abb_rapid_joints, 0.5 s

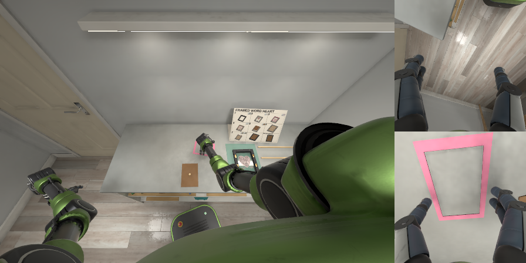R joints 0 14 56 -31 -39 -131, 580 -253 35, -1 0 -100, -87 50 1, 111, tips 0 -65 146, 12 64 147, -12 64 147. L joints 41 33 50 -27 -113 -45, 442 594 165, 0 0 -100, -100 0 0, 126, tips 0 75 145, 12 -74 147, -12 -74 147. Torso joints 845. Base. Head -20 55. Camera 103 -23 1018, 54 -20 -82, -34 -94 0
T_ROB_R: MoveAbsJ [-0.2,14.3,55.9,-30.6,-38.8,-131.3], vmax, fine, tool0;
T_ROB_R: g_MoveTo 111.1;
T_ROB_R: Set_thumb [0.0,-64.5,145.5];
T_ROB_R: Set_index [11.5,63.8,146.6];
T_ROB_R: Set_middle [-11.5,63.6,146.7];
T_ROB_L: MoveAbsJ [40.8,32.6,50.4,-27.1,-112.9,-44.7], vmax, fine, tool0;
T_ROB_L: g_MoveTo 126.1;
T_ROB_L: Set_thumb [0.0,75.2,145.4];
T_ROB_L: Set_index [11.5,-74.1,146.5];
T_ROB_L: Set_middle [-11.5,-74.1,146.5];
Set_torso [845.0];
Set_base [0.0,0.0,0.0];
Set_head [-20.0,55.0];

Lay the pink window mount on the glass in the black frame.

T_ROB_R: MoveAbsJ [0.0,14.4,55.4,-30.7,-38.3,-131.1], vmax, fine, tool0;
T_ROB_R: g_MoveTo 111.2;
T_ROB_R: Set_thumb [0.0,-65.2,145.0];
T_ROB_R: Set_index [11.5,64.2,146.5];
T_ROB_R: Set_middle [-11.5,64.2,146.5];
Set_base [-0.2,0.0,0.0];
